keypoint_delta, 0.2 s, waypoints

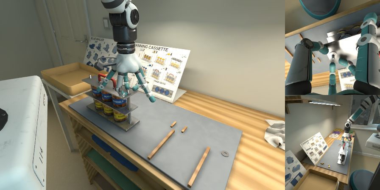R -54 256 486, 0 100 0, 36 0 93, 38, tips 0 -30 133, 107 -35 134, 15 21 133, -15 20 133, -107 -35 134. Base. Camera 1252, 0 48 88, 100 1 0

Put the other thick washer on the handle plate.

R526484488499499505500499495t500502500i505498494m500500499r500501499l494498495 B500500500
